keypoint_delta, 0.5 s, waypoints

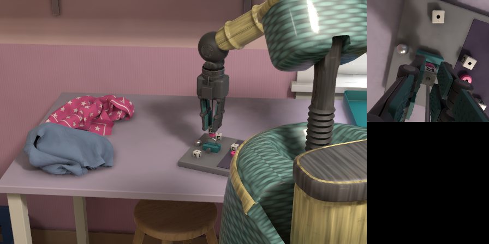R 79 760 1611, -1 100 0, 91 1 -41, 17. Camera 870, 0 43 90, 100 1 0

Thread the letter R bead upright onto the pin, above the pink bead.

R500500499487499506512499496
